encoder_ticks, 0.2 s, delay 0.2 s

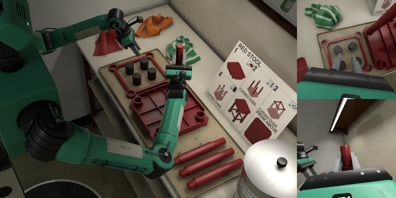R joints 54 15 -71 69 -139 -31 14, 740 101 246, 49 77 41, 85 -53 0, 29. L joints 33 41 -25 107 -130 88 7, 634 296 150, 41 -20 -89, -43 -90 0, 32. Torso joints 678. Base. Camera -1 -1039 1378, 32 61 -73, 89 -46 0
2658,2216,1235,2837,469,1698,2211,29,2419,2519,1764,3264,574,3049,2130,32,678,0,0,2048

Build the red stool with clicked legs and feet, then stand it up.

2649,2201,1212,2786,461,1651,2219,0,2421,2517,1763,3260,574,3048,2128,32,678,0,0,2048
